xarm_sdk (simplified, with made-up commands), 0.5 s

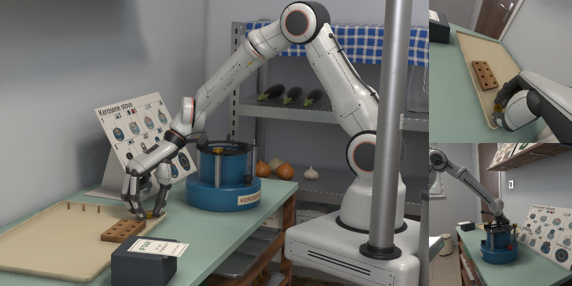R 588 257 25, -5 3 -100, 39 92 1, 19, tips 22 46 177, 33 86 178, 9 87 178, -14 59 80, -31 59 72. Base. Camera -789 1433 607, 68 -70 -21, -72 -70 2
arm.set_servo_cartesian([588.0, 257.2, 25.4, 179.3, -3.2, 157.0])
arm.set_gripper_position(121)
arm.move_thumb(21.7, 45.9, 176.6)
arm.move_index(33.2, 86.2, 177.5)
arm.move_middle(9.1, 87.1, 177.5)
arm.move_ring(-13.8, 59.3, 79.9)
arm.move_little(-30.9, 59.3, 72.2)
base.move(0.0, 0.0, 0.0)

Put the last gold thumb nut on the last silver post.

arm.set_servo_cartesian([587.2, 255.0, 61.8, 179.5, -3.4, 153.1])
arm.set_gripper_position(31)
arm.move_thumb(21.7, 52.9, 174.6)
arm.move_index(33.4, 84.2, 177.3)
arm.move_middle(9.1, 82.2, 176.5)
arm.move_ring(-14.2, 60.6, 79.1)
arm.move_little(-30.2, 59.0, 72.8)
base.move(0.2, 0.0, 0.0)
